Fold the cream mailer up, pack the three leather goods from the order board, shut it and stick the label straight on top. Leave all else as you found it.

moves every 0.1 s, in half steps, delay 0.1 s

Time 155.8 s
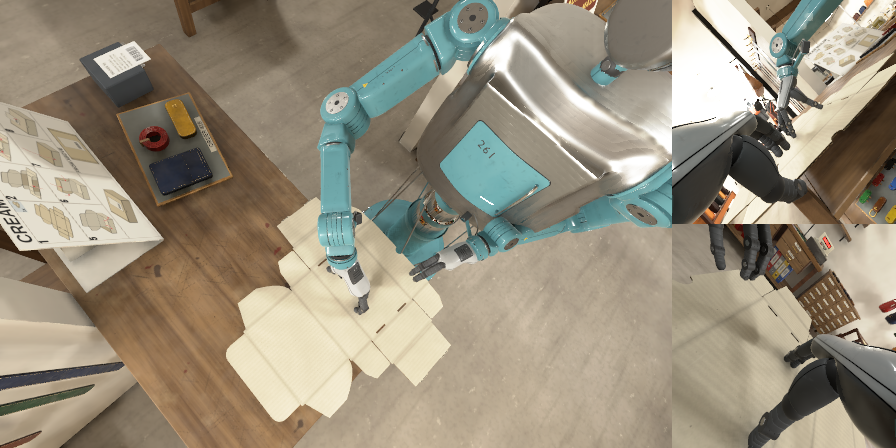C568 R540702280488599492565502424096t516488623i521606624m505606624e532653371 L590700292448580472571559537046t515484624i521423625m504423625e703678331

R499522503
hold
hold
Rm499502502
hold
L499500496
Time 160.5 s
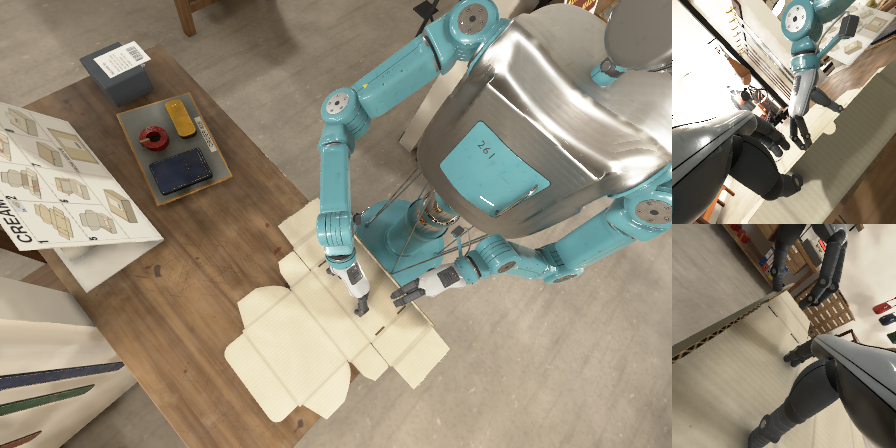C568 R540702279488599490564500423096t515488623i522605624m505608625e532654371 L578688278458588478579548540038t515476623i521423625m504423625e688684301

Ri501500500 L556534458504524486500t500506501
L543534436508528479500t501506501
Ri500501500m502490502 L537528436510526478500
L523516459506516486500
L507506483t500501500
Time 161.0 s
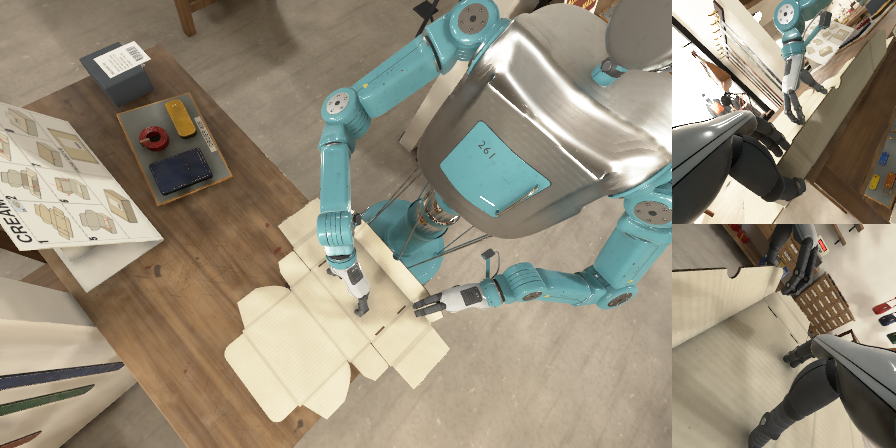C568 R540702279488599490564500423096t515488623i522605625m505607625e532654371 L591696268465593489590537525045t515483625i521423625m504423625e701673279

Rm501490502 L499502498502500499500
hold
hold
Ri500501499 L489496485
L476490470
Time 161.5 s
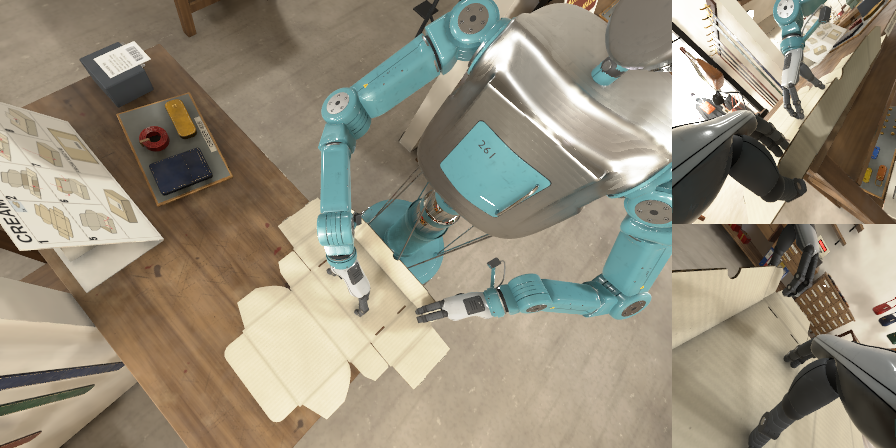C568 R540702279488599490564500423096t515488623i521605624m504607625e532654371 L592696266466594491591535524045t515483625i521423625m504423625e701671275

Ri500501500m502490503 L468488466500496500500
L466488471500492500500
L459488477500490500500
Rm502490502 L454488481500488500500
Ri500499500 L453490489500488500500
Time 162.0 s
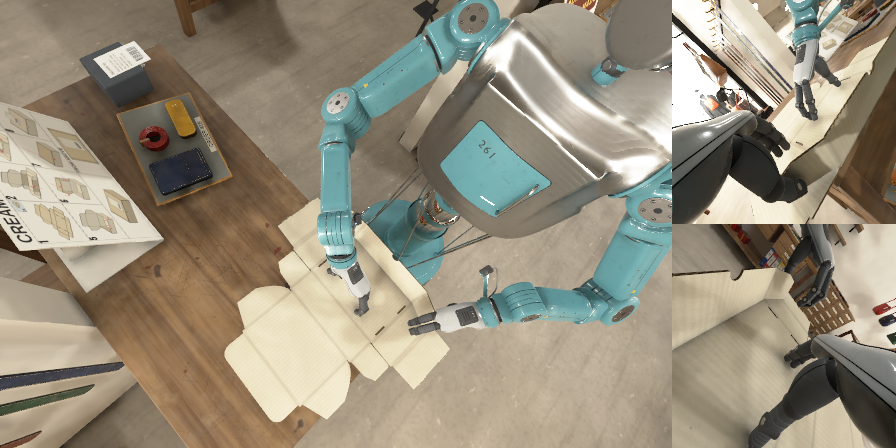C568 R540702279488599490564500423096t515488623i521607624m504607626e532654371 L584693259467594490590535528047t516485625i521423625m504423625e692673273

L452490500500488500500
L453490510500486500500
L455492518500486500500t499498499
L463494528498488501500
L471496534498488501500
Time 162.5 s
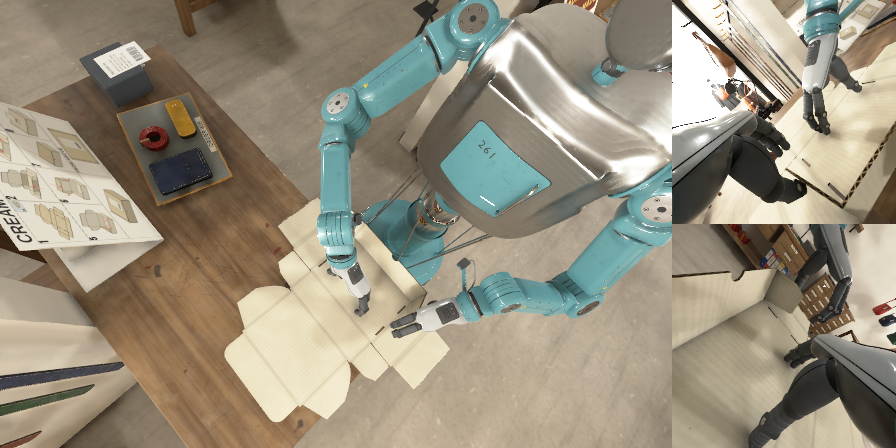C568 R540702279488599490564500424096t515488623i521606624m504606626e532654371 L572691260469594486586534538047t515485624i521423625m504423625e677678277

L479498540500488500500t501498500
L484500543500488500500
L491504545500488500500
L498508542500490500500t502499500e490512535
Rm502490501 L503512537500490500500t502500501e500506521
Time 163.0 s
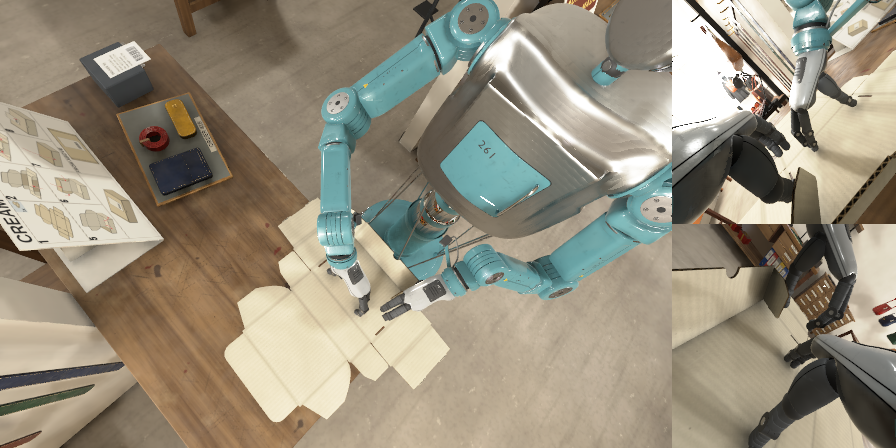C568 R540702279488599490564500424096t515488623i521606624m504606626e532654371 L567690270470594482581535547045t514482624i521423625m504423625e668683288

L506514532500492500500e504504520
L509514529499492498500e506506525
L511514522499492498500t501501500
L506510513
L501502496502502499500t501502500
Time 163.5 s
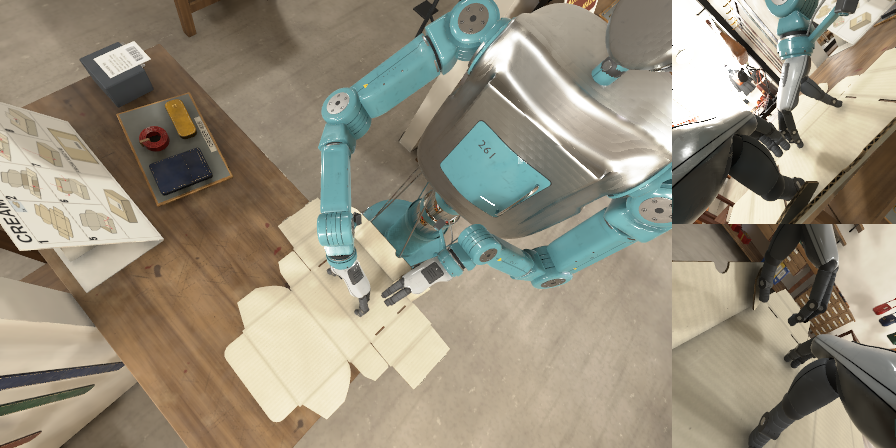C568 R540702279488599490564500424096t515488623i521606624m504607625e532654371 L570693278472594480577535553044t515482625i521423625m504423625e669685295

L493490456502512499500
L493480416500522500500
Rm503490503 L517486400500530500500t500501500
L543498409500530500500t499500500
L537502445501518502500
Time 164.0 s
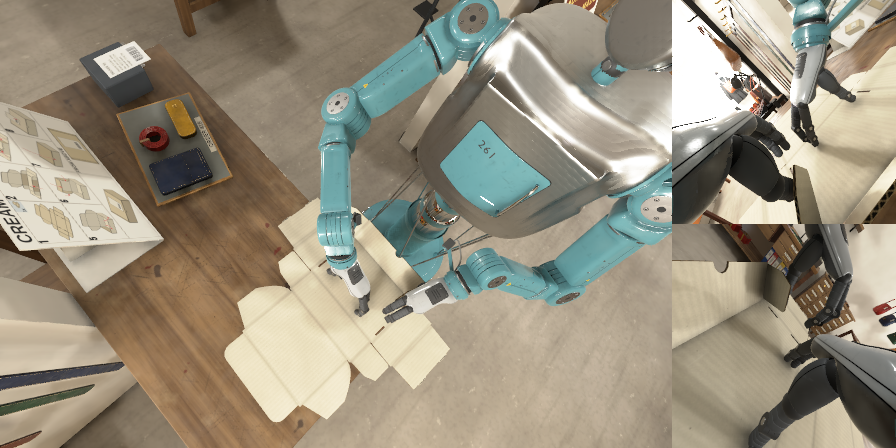C568 R540702279488599490564500424096t515488623i521606624m504607625e532654371 L570691265470594484584534542046t516484625i521423625m504423625e673680281

L514500479501506502500
hold
hold
hold
hold
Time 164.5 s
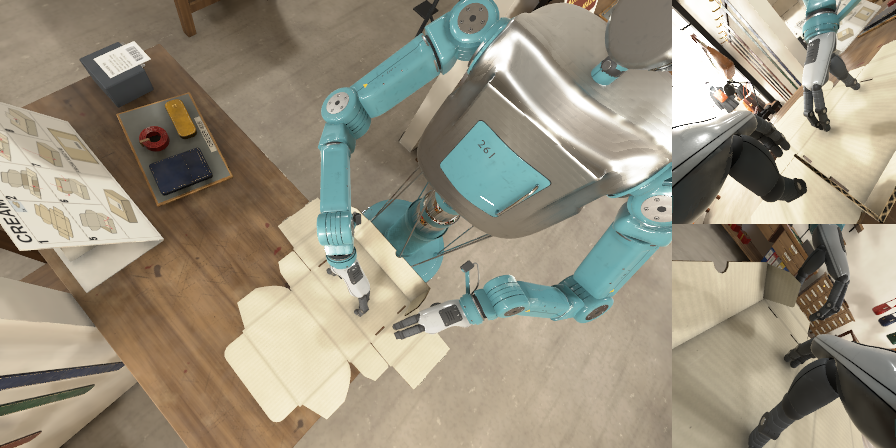C568 R540702279488599490564499423096t515488623i521606624m504607625e532654371 L575691258468594487587535535046t515484625i521423625m504423625e681676274

Rm502490502 L498502501
L499502503
hold
hold
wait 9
L502498493
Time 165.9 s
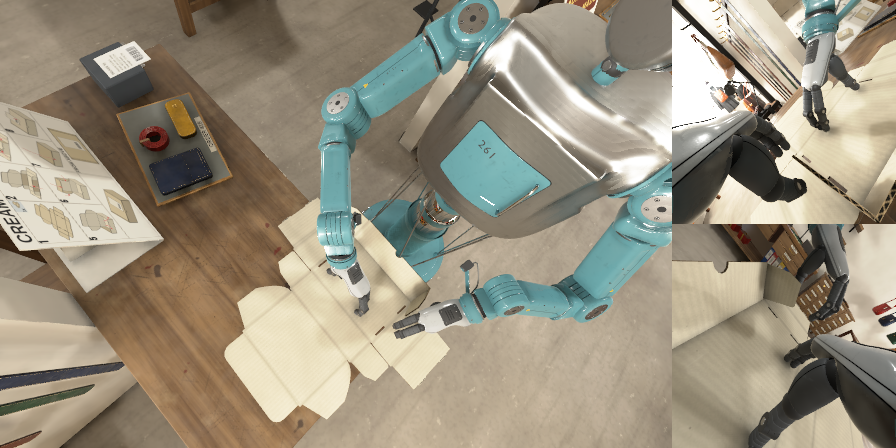C568 R540702279488599490564500423096t515488623i521606624m504607625e532654371 L575691259468594487587535536046t515484625i521423625m504423625e681676274

L521488466500504500500
Rm501489501 L535478443501510502500
L520482442500520506500
L490494455500530508500
Rm502490502 L474502464501536510500
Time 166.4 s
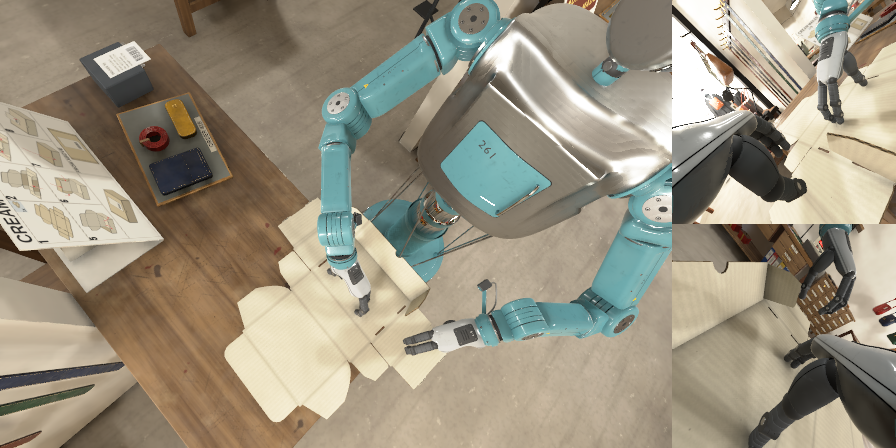C568 R541702279488599490564500424096t515488623i521606624m504606625e532654371 L579688249464593490589537526046t515484625i521423625m504423625e688669266

L471504467501536510500
L473504467501536510500
L473504467501536510500
L472506463501534510500
L470504463502534512500e449490484
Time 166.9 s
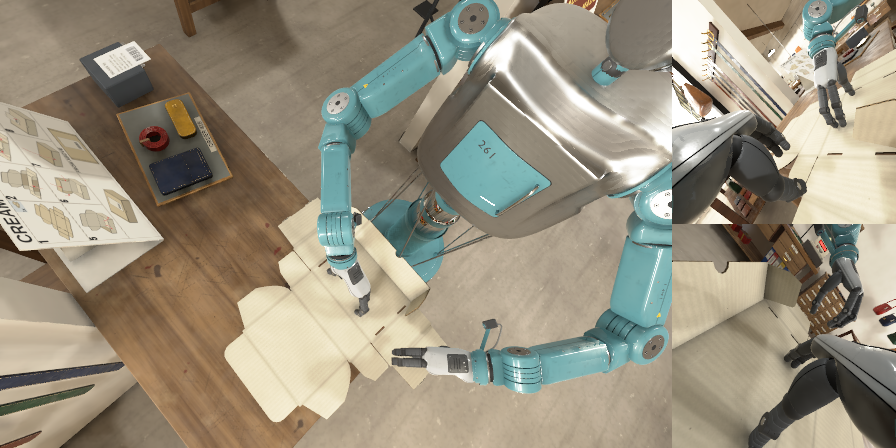C568 R540702279488599490564500424096t515488623i521606624m504606625e532654371 L572689240455589504589545497046t515483625i521423625m504423625e685656252

Rm503490503 L469504468502536512500
L469502468500536513500
Ri500498500 L469506468499536511500
Ri500499501 L469510468501534510500
Ri500500501 L474528477500522506500
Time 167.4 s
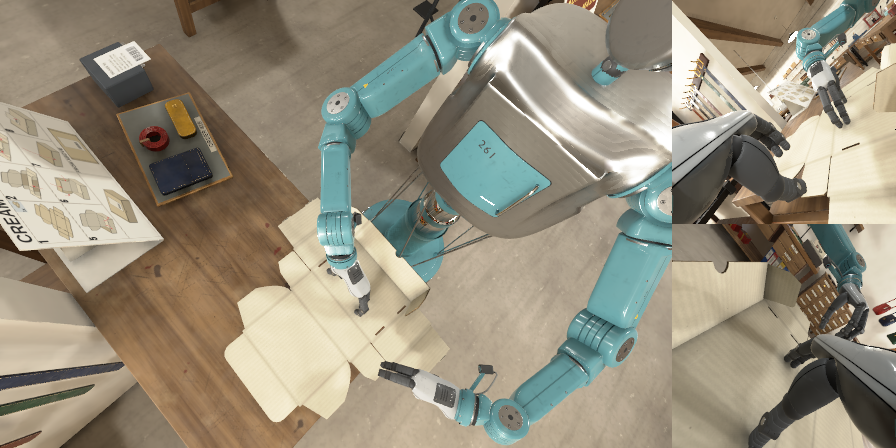C568 R540702279488599490564500423096t515488623i521605624m504607625e532654371 L564690232450584520579554470046t515483625i521423625m504423625e667656251

Ri500501500 L480548483499510503500
L485558484498506501500
Rm502489502 L486544490500504500500
L492524496
hold
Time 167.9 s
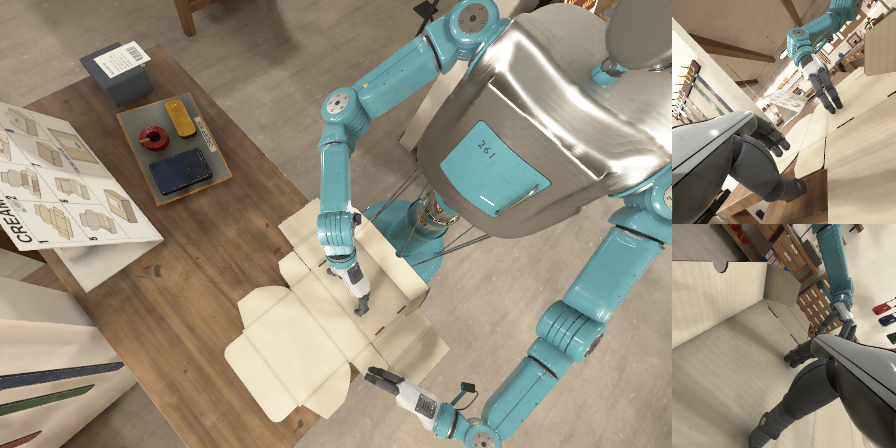C568 R540702279488599490564499424096t515488623i521606624m504607625e532654371 L559700229449583525574556463046t515483625i521423625m504423625e643650254

hold
hold
hold
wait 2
L494512506
L487520512
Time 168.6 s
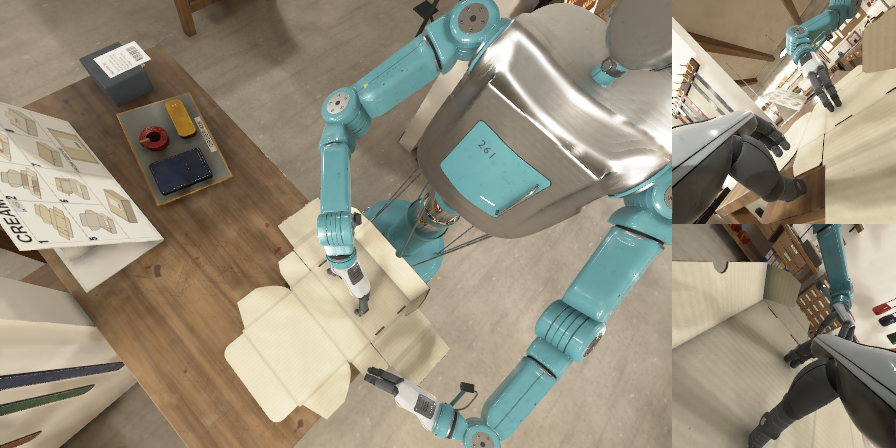C568 R540702279488599490564500423096t515488623i521606624m504606625e532654371 L559700229450583525574556463046t515483625i521423625m504423625e642650254

L483516518
L483506518
L488494510
L493478504
Rm501490502 L495468504499500496500
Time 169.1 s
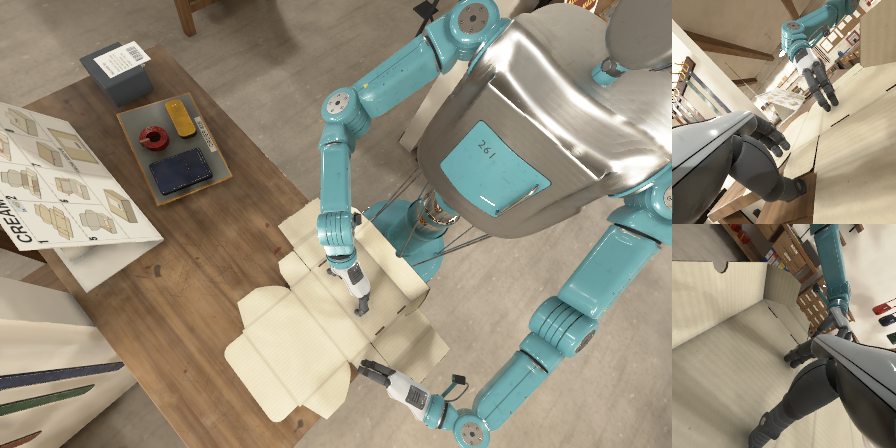C568 R540702279488599490564500423096t515488623i521606624m504606625e532654371 L556702232450583525574556463046t515484625i521423625m504423625e641652256

L492466507496500493500
L485462513495500489500
Rm502490502 L479460519493500485500e517486482
L471462528491500484500t500499499
L466468533490500482500
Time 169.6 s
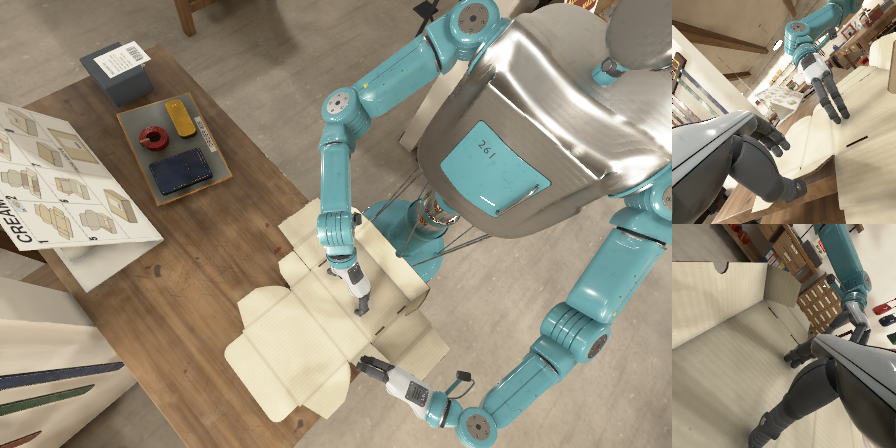C568 R540702279488599490564500424096t515488623i521606624m504606625e532654371 L553692236458589520579546460046t515484625i521423625m504423625e648651252

L463474537492500480500
L461482537492500480500
L460492540490500480500
L458500540490500480500t501498500
L460508540493500485500
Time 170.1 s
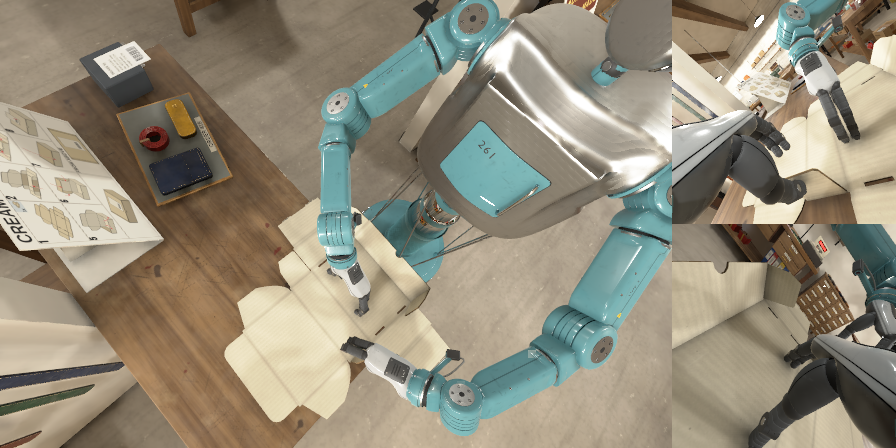C568 R540702279488599490564500424096t515488623i521606624m504606625e532654371 L545688244473595513585530457047t515485624i521423625m504423625e643646251

L463516537495500491500
L470524532498500494500
L475528527499500498500t501498501
L479532521
L484532517
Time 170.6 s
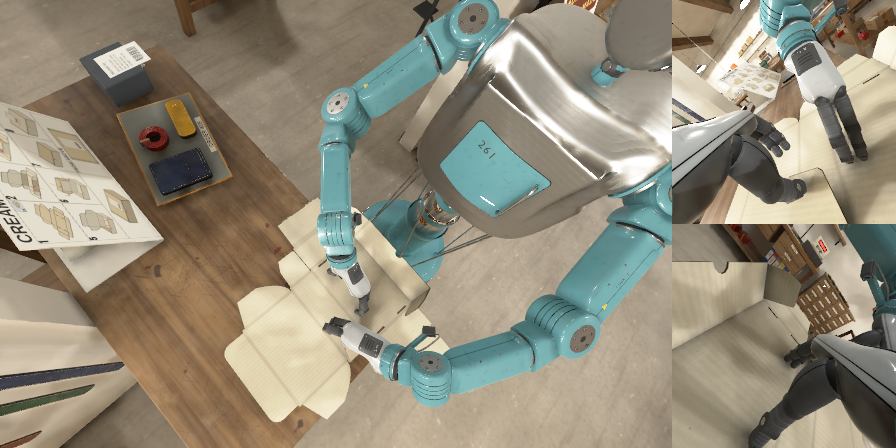C568 R540702279488599490564500424096t515488623i521606624m504606625e532654371 L537692253481598509587521456046t515484624i521423625m504423625e633645256

L489530512
L492526507
L495516504
L497504499
L506486492
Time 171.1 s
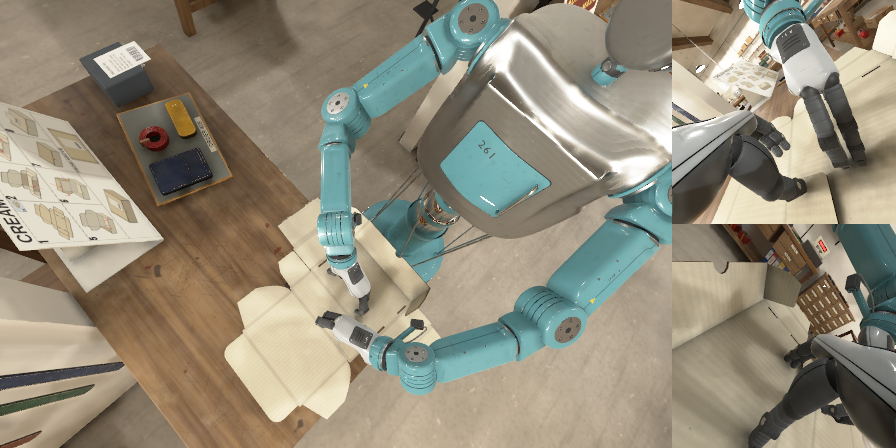C568 R540702279488599490564500424096t515488623i521606624m504606625e532654371 L534698256481598509587521456045t515483625i521423625m504423625e630646260

Rm503491502 L514464483t500499499e521484473
L524454470t500500499
L533458458501500502500t499501499
L542470452505500509500t499502500
L542482453509500514500
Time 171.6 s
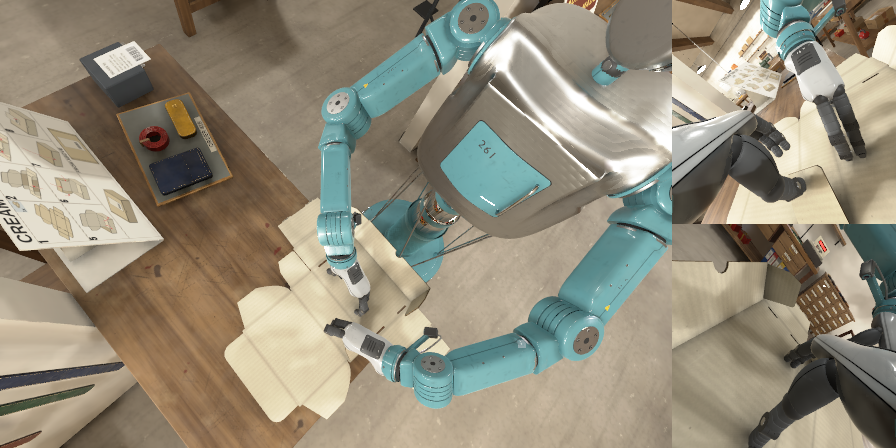C568 R540702279488599490564500424096t515488623i521606624m504607625e532654371 L539690251481598509587521456044t516482624i521423625m504423625e635644254

Rm502490502 L528492470507500510500
L509498489
hold
L497502499500500500500
hold
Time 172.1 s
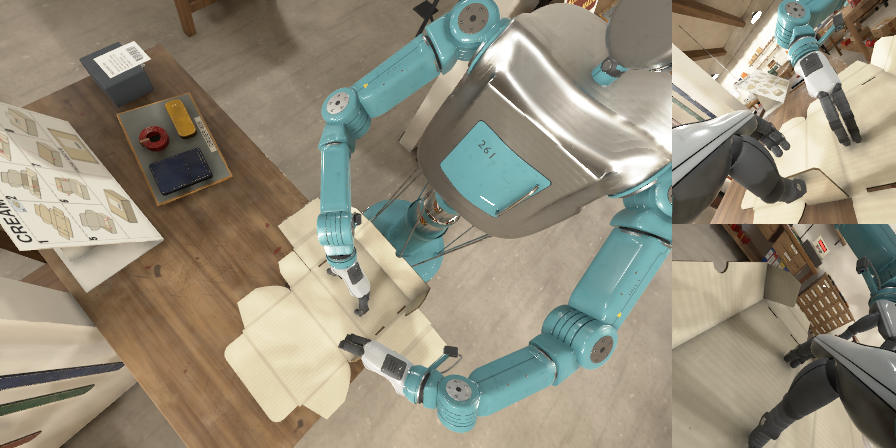C568 R540702279488599490564500423096t515488623i521606624m504607625e532654371 L545687245474596513586529457046t515484624i521423625m504423625e642645251

hold
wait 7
L501508497487508500500t500497500i500503500m500502500
L503516495475516499500t500492500i500508500m500508500
L505520494470520499500t500494500i500506500m500505500
L505518494470520497500t501489498i500506499m500503499
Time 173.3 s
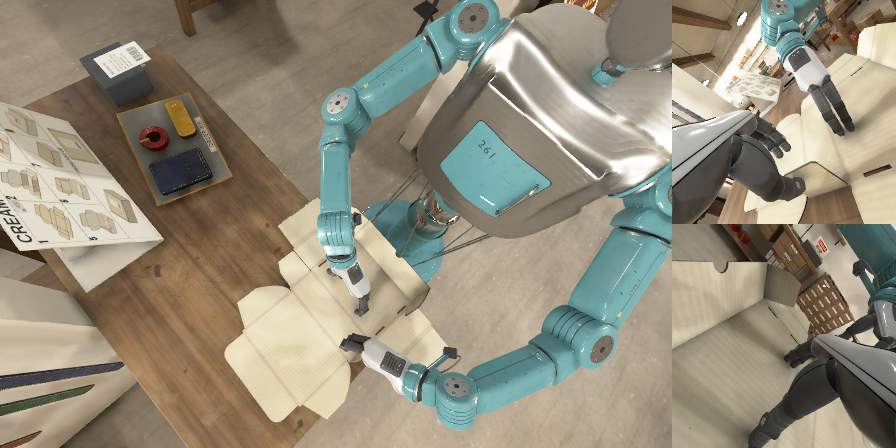C568 R540702279488599490564500423096t515488623i521606624m504606625e532654371 L546690243474597501581522446035t515479624i521429625m504429625e642645251

L505518494470520497500t500499500i500502500m500501500
L504518492470520499500t500498500i500504500m500504500
L504520492470520499500t500499501
L504518492470518499500i500504500m500504500
L503512497481512500500t500497500i500502500m500503500
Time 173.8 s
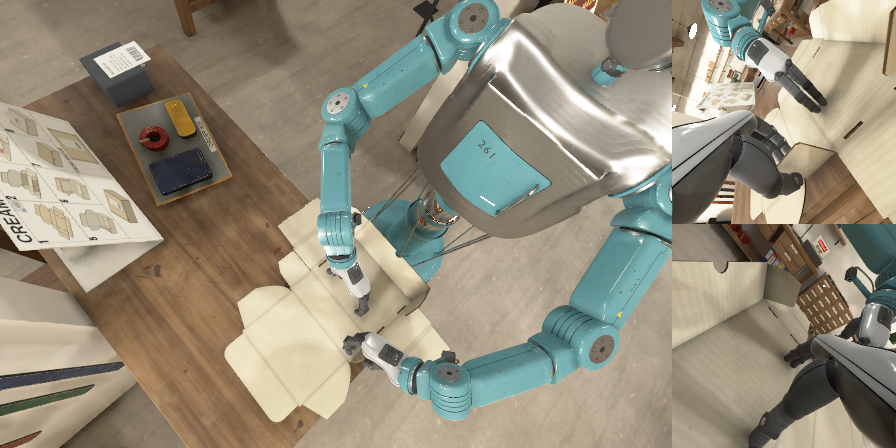C568 R540702279488599490564500423096t515488623i521606624m504606625e532654371 L547694241474595481571505430027t515475624i521433625m504432625e641644251

Lt501486497i500509498m500505499
Lt500499500i500501500m500501500
Lt500493499i500505499m500502500
Lt499505501i500496501m500499501
hold
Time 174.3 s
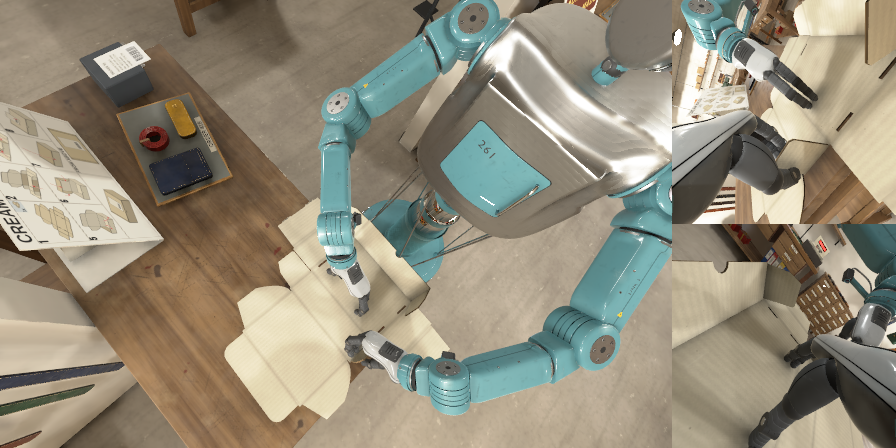C568 R540702279488599490564500423096t515488623i521606624m504606625e532654371 L547695241474594477568501427015t516467623i521439624m504436625e642644251

Lt499501501i500500501m500502500
Lt500497500i500504500m500505500
Lt500496500
Lt500496500i500505500m500505500
Lt500497500i500504500m500505500
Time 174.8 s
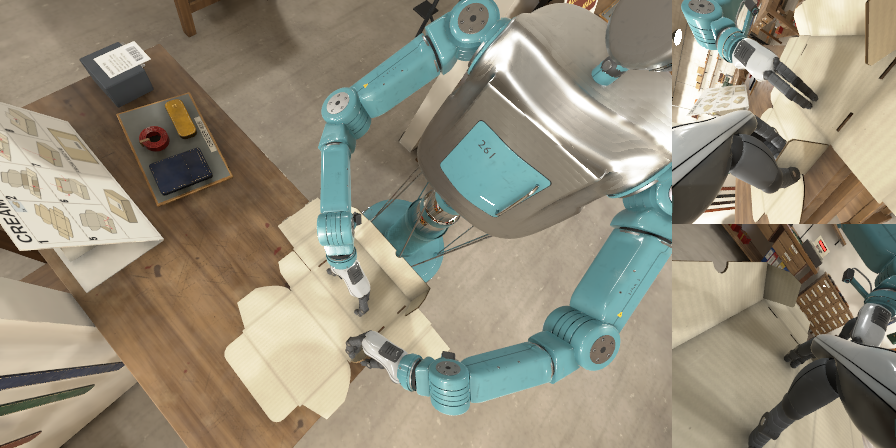C568 R540702279488599490564500423096t515488623i521606624m504606625e532654371 L547695241474594477568501427012t515467624i521440625m504440625e642644251

Lt500497500i500504500m500505500
Lt500496500i500505500m500505500
Li500505500m500505500
Lt500496500i500505500m500505500
Lt500494498i500504498m500502499
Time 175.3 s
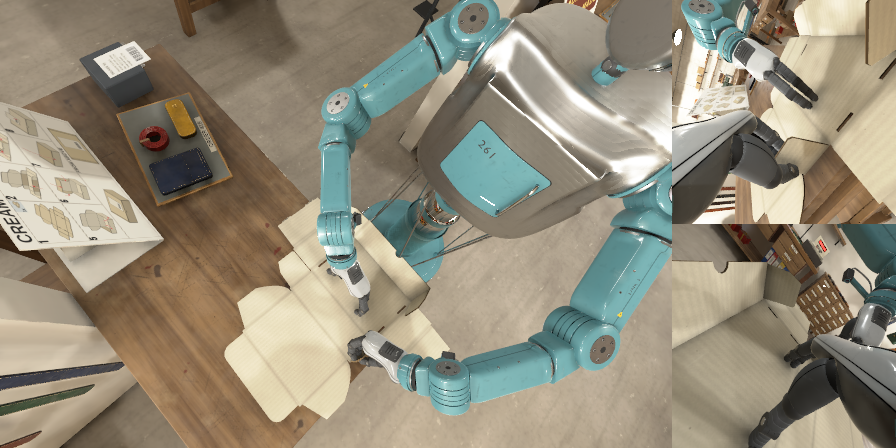C568 R540702279488599490564500423096t515488623i521606624m504606625e532654371 L547695241474594477568501427001t515463624i521447626m504447626e642644251

Lt502478491i499513494m500506496
L499502498t505465481i498521488m501511493
Rm501490501 Lt506462478i498524486m501514492
L503496501i497525486m501515492
Rm501490502 L506492506498500501500
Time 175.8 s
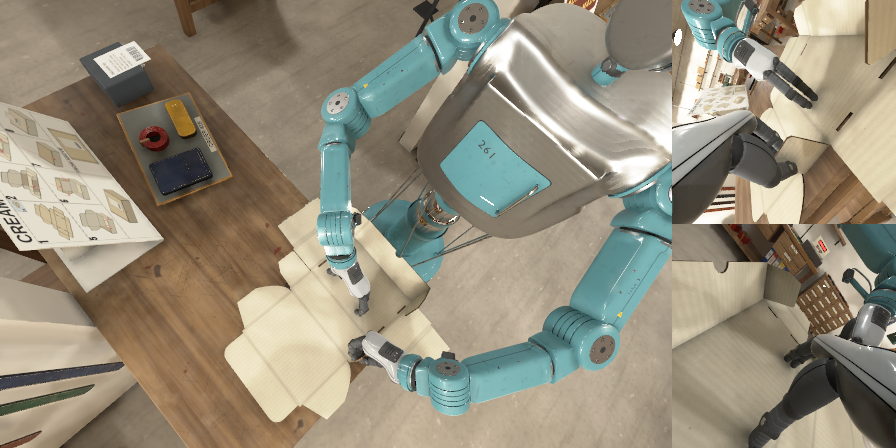C568 R540702279488599490564500424096t515488623i521606624m504606625e532654371 L547695241474594477568502427000t515460623i521449625m503448625e642644251

L509488508497500503500t506463478
L511486509497500503500
L512486511497500503500
L514484512497498503500
L517484516497500505500e531494484
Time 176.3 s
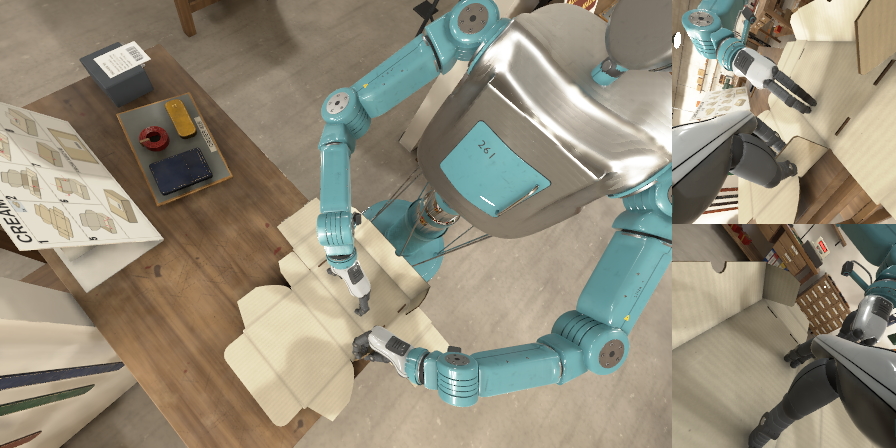C568 R541702279489599490565500424096t515488623i521606624m505606625e532654371 L550692243471592474568501427000t514460624i521449625m501449624e647645249

L518484517497500505500e533494486
L519478521497500505500
Rm498492503 L519480521497500505500
L522484523495500506500
Rm497493503 L522488523497500505500
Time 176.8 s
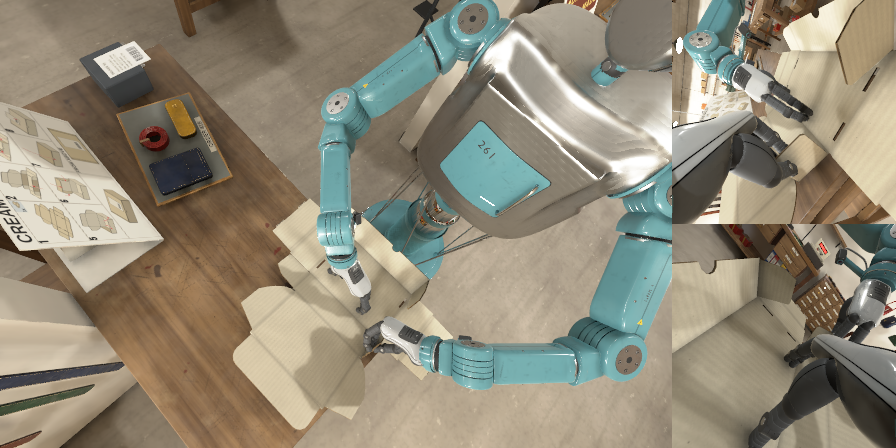C568 R541702279489599490566499424096t515488623i521606624m507605625e532654371 L555690247467590470568501427000t515461624i521449625m502450624e655645246

L520492523497500505500t506461477m503511494
Rm496494502 L519496521497500505500
Rm496495502 L519502521499500503500
Rm496496502 L520508523499500503500i497525485m498509495
Rm495496502 L519512521
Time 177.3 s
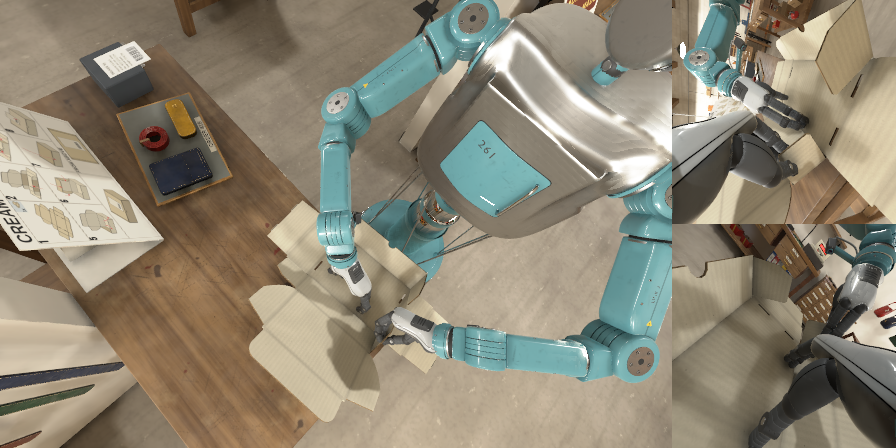C568 R541702280489599490566499425096t515488623i521606624m507604626e532654371 L560689252461586465569502427000t515461624i521449625m507450624e664646245

L519516519500502500500
Rm494497502 L515520516500502500500
Rm494497501 L513522515
L512522511
Rm495498501 L506520506
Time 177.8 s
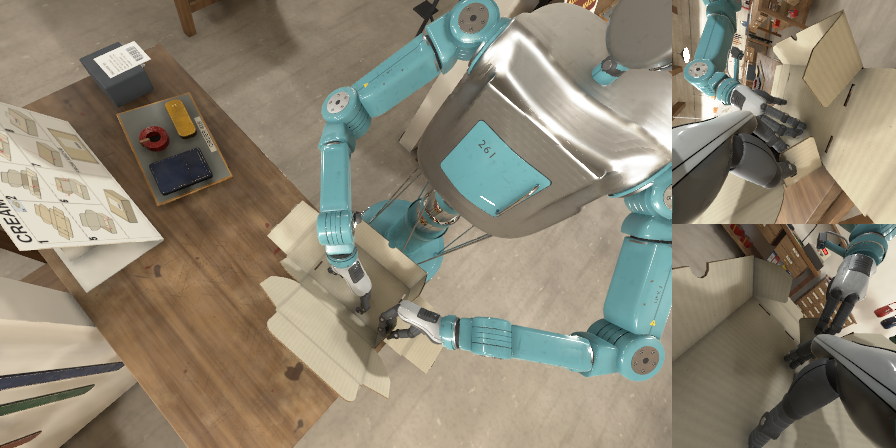C568 R541702280489599490566499425096t515488623i521606624m504605625e532654371 L563689254458584464568503427000t513460623i521449625m504449623e668648245

L494512495506500492500
L483504484507500489500
L475500479509502487500
Rm498498502 L472496477509502489500
L481496485
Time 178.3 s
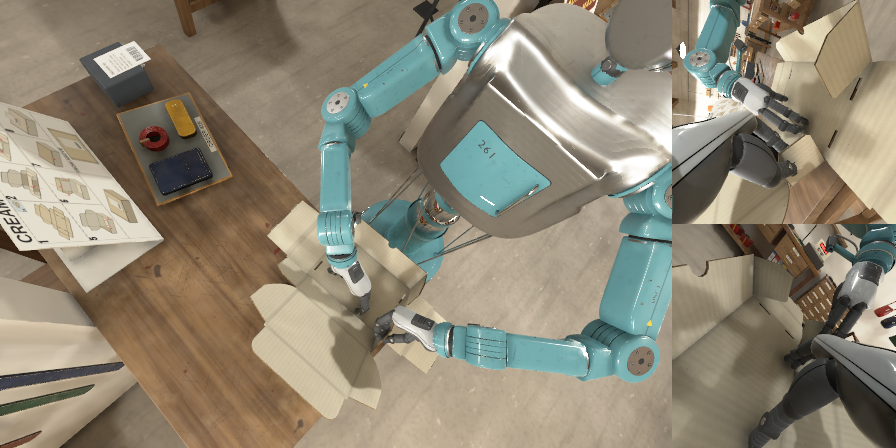C568 R541702280489599490566500425096t515488623i521606624m502605625e532654371 L559689251464587468568501427000t515460624i521449625m504449624e663646245

Rm499498502 L489496493
hold
Rm501498501
hold
Rm502498501
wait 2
Rm502497501
Rm502497502
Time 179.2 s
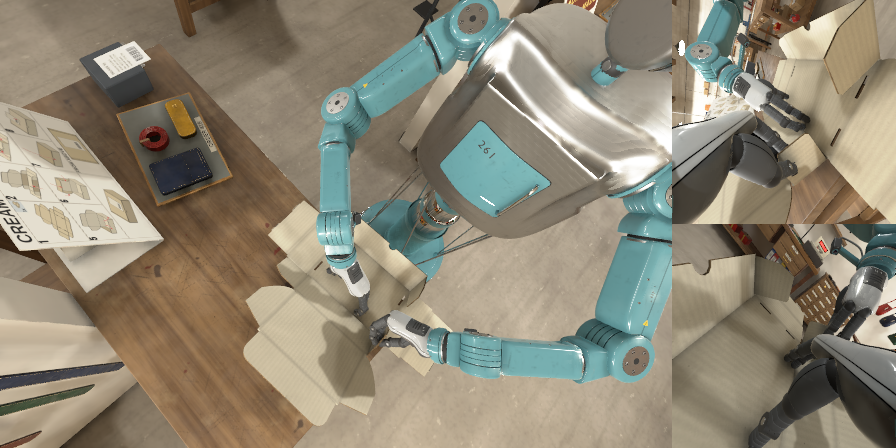C568 R540702279488599490565500424096t515488623i521606624m503607625e532654371 L558689250465588469568502427000t515460624i521449625m504449624e660645245

Ri500499500m503497502
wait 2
R500512506
R500504506 Lt507462477i497526484
R499504504 L497496499
R499506504m503496501 L495496497
L492498494
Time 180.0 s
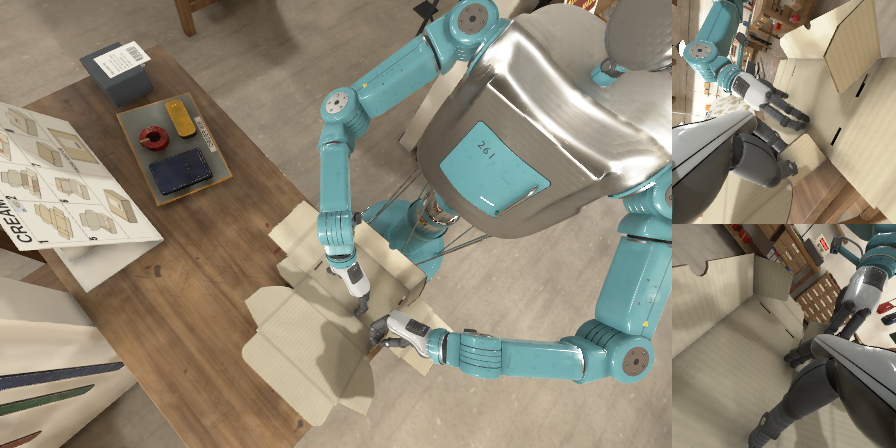C568 R540701279488599491564501424096t515488623i521605624m504607626e532653371 L557689249465588469568502427000t515460623i521449625m504449624e660645245

L489498491
L488498489
L489496491500500500500
L489498493
L492498494
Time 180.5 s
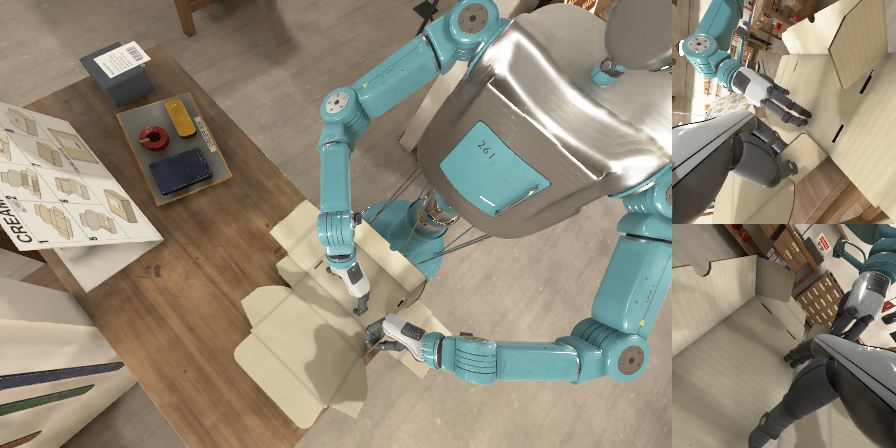C568 R540701279487599492564502423096t515488623i521605624m504606626e532653371 L554689248465589470568502427000t516460623i521449625m504449625e656645246

Rm503497500
hold
hold
hold
Lm501512493
hold
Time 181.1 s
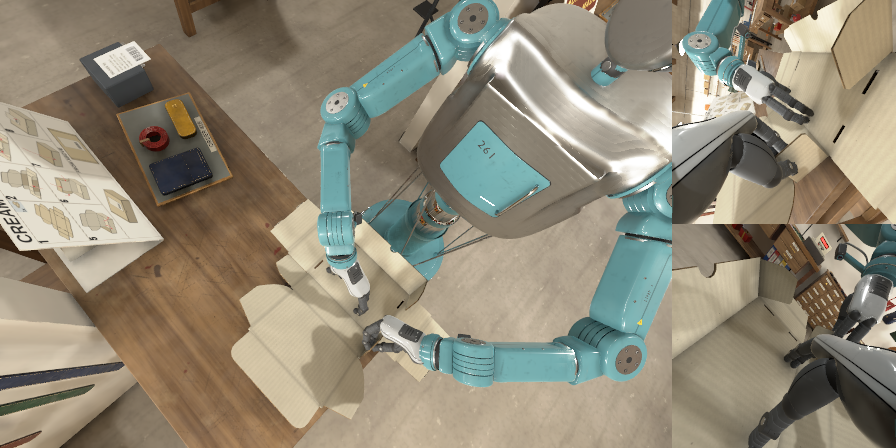C568 R540701279487599492564502423096t515488623i521605624m504606625e532653371 L554689247465589470568502427000t515460623i521449625m504449625e656645246

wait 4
Rm502498501
hold
R499504504
R501492504
R501480504
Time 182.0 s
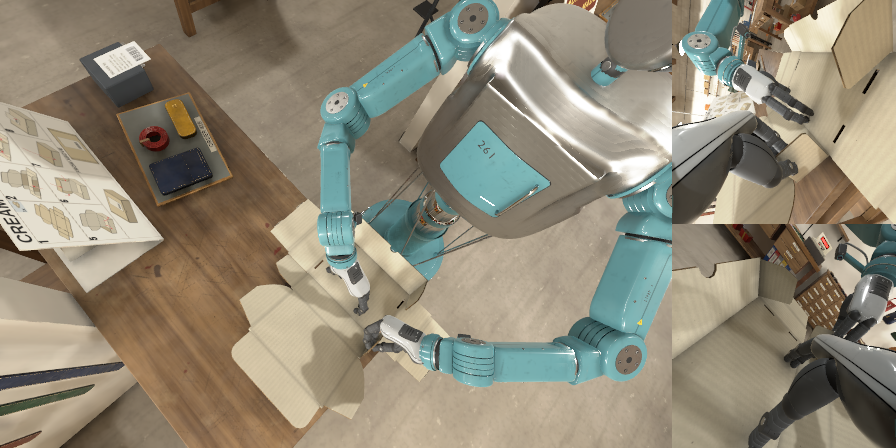C568 R540701280487599493564503423096t515488623i521605624m505606625e532653371 L553689247465589470568502427000t516460623i521449625m507449625e656645246

R501476502m500498501 L502500499500502500500
R498480501m498501500 L504502499500506500500
R498490501m498502499 L503504497499508498500
R500496500 L503502497499508498500
L501500497500508500500
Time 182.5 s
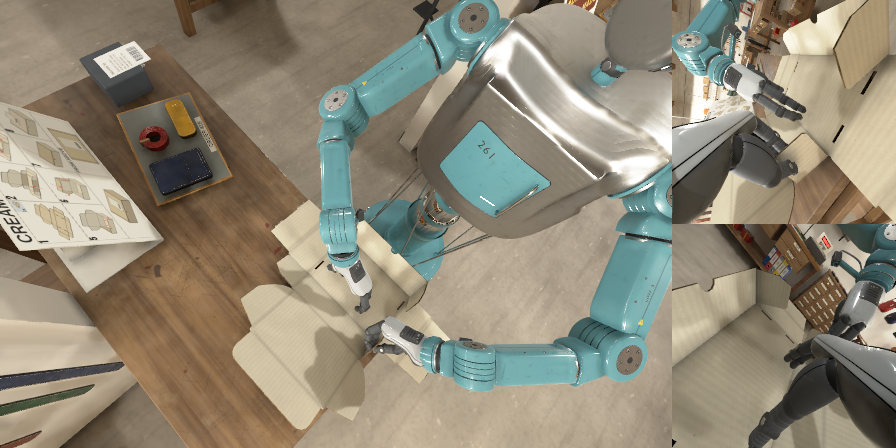C568 R540697280487599494564504424096t515488623i521605624m504605625e531651371 L554689246464589471565502424000t516460623i521449625m507449625e656645246

hold
hold
L500502500498502501500
hold
hold
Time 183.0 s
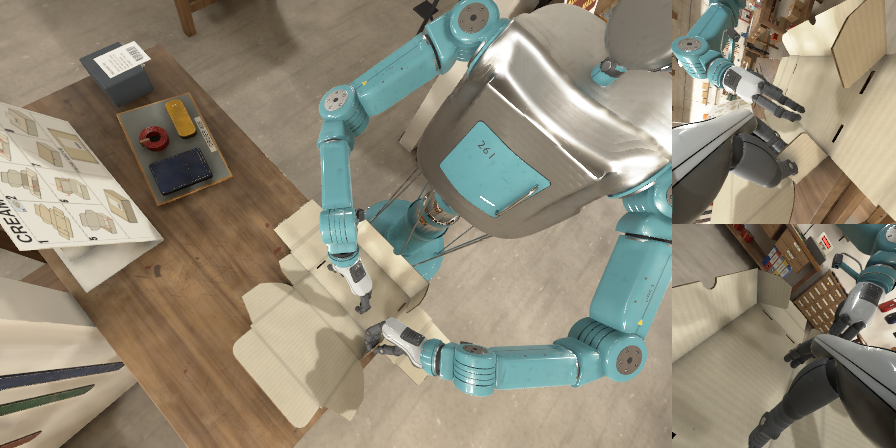C568 R540697280487599494564504424096t515488623i521605624m504606625e531651371 L554689246463589472563502422000t516460623i521449625m507449625e655645246

hold
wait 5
L500504500t506465480i498523487
Lt503483493i499511495m499505497
Lt500501500i501500500m500499500
L500500500500500500500i500499500
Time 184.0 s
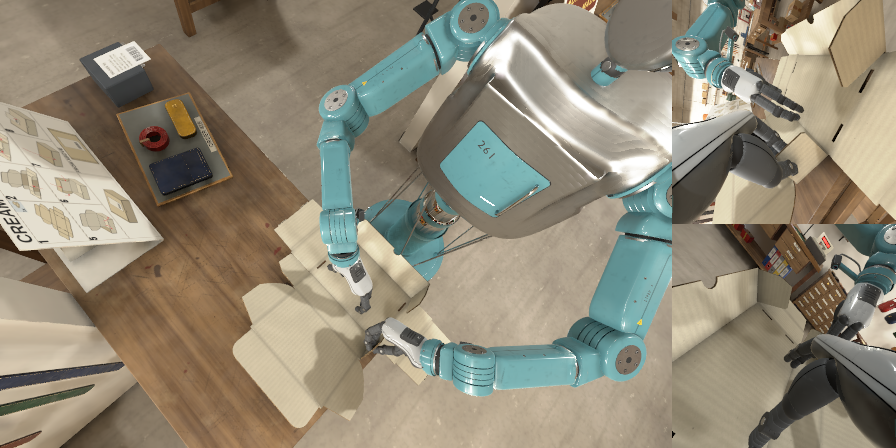C568 R540697280487599494564504424096t515488623i521605624m504606625e531651371 L554689246463589472563502422000t516461624i522448625m507449625e655645246

Lt500501500i499498500m501498500
Lt500501500i499498500m501498500
Lt500503500i500497500m501496500
Lt500510500i500489500m500490500
Lt500512500i500486500m499488500
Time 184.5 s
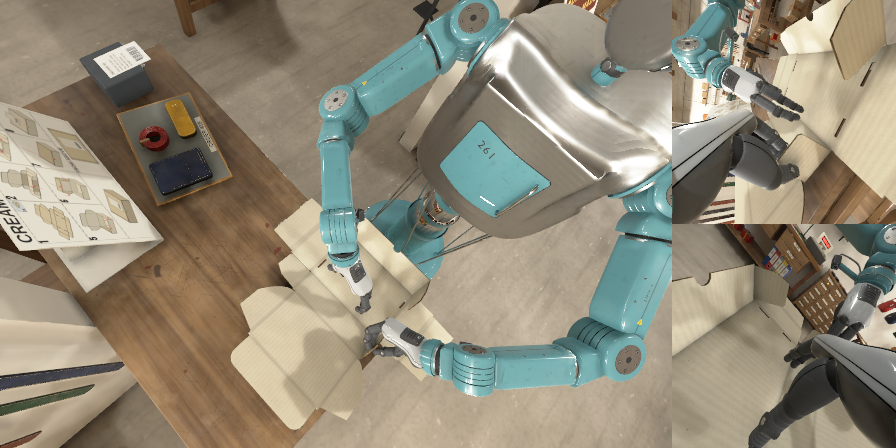C568 R540697280487599494564504424096t515488623i521605624m504606625e531651371 L554689246463589472563502422005t516465624i521444625m508445625e655645246

Lm499488500
Lt499505500m497493500
hold
hold
Lm499499500
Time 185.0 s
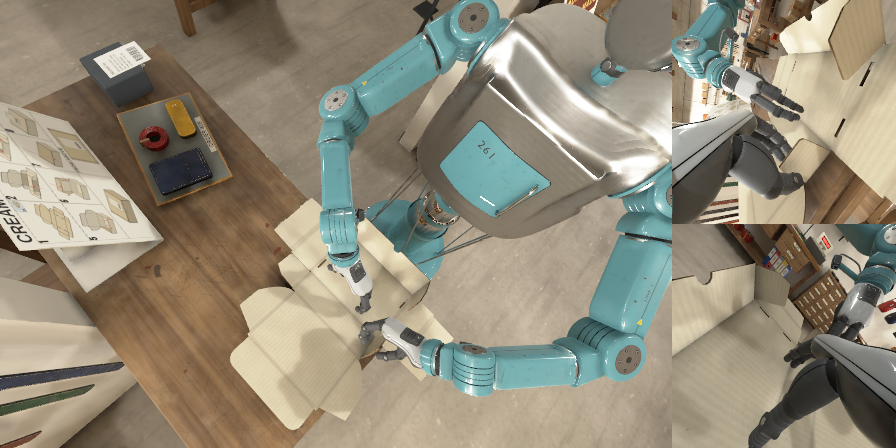C568 R540697280487599494564504424096t515488623i521605624m504606625e531651371 L554689246463589472563502422029t515476624i521431625m505431625e655645246

hold
hold
R500498500
R493474511501502497500 L508484506
R485442526500502494500 L517460514
R472442553498506488500 L523442520
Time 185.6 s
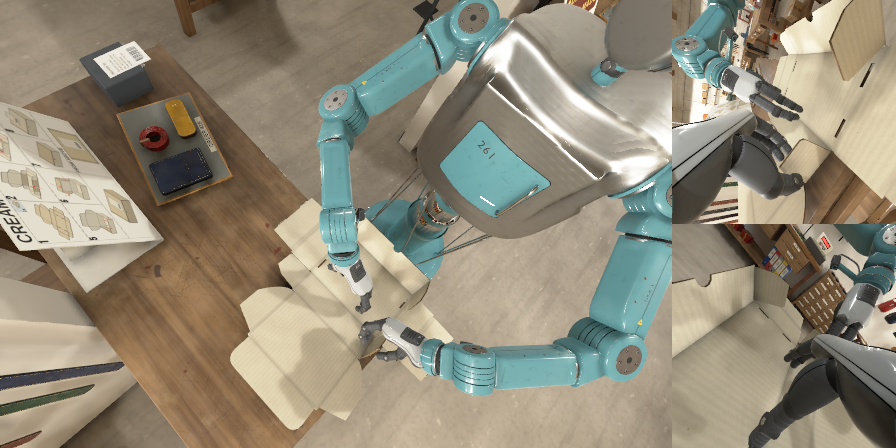C568 R539695281487599494564503423096t515488623i521605624m504606625e530651371 L555688247463589472563502422030t515476624i521431625m504431625e656645246

R458470580499510484500 L526438523501498497500
R450490595500510479500 L528438535508494491500e514466483
R448494596499510477500 L527436554514490483500
R464496568499508484500 L529438566518486478500
R484500530 L530442568522484476500
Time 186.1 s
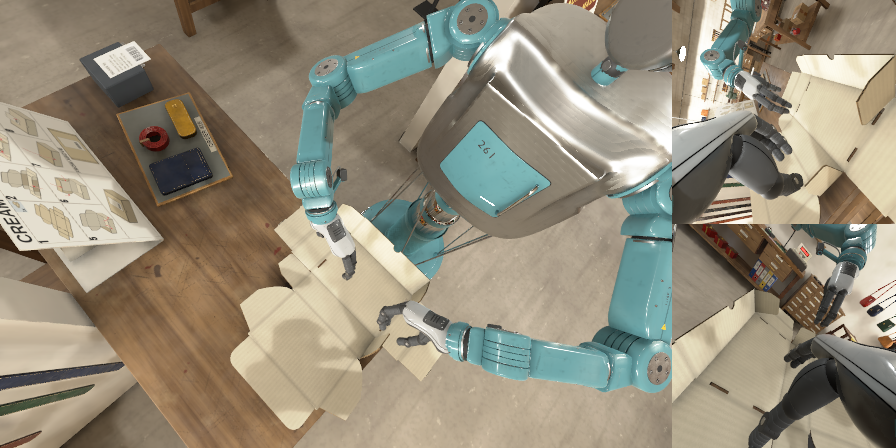C568 R528686303503600493557492418096t515488623i521605624m504606625e523649394 L563671257472593476567501426030t515476624i521431625m504431625e660636241

L521460548516488483500
L510482520508494491500
hold
hold
hold
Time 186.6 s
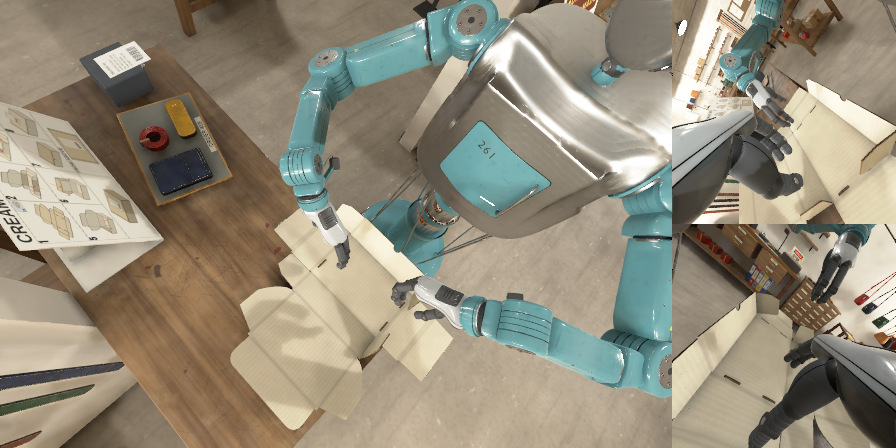C568 R528686304505600493556491418096t515488623i521605624m504606625e523649395 L567664266483597483573501431030t515476624i521431625m504431625e658633241

hold
Lt500503501i500494500m500499500
Lt500520502i500476499m500486501
Lt499539497i500458493m500466497
Lt500551485i500453486m500450488
Lt500542481i500462483m500456485
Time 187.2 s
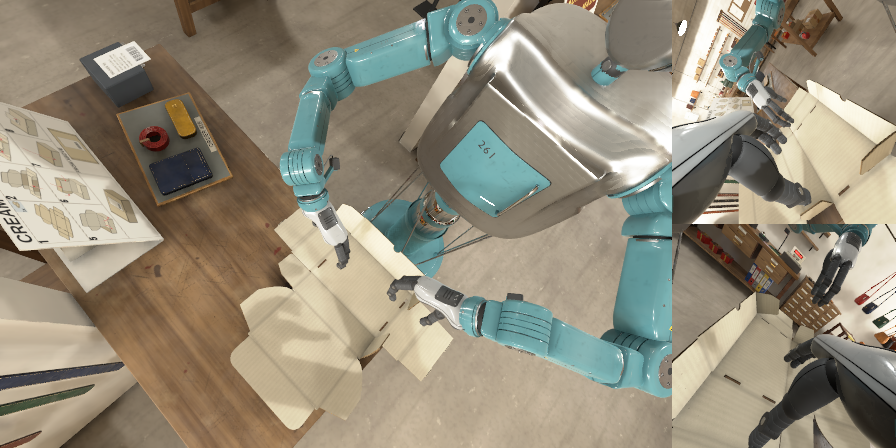C568 R528686304505600493556491418096t515488623i521605624m504606625e523649395 L567664266483597483573501431096t514511623i521392620m504399623e658633241

Li500478487
Lt501509492m500487491
Lt501503497
hold
Lt500501499
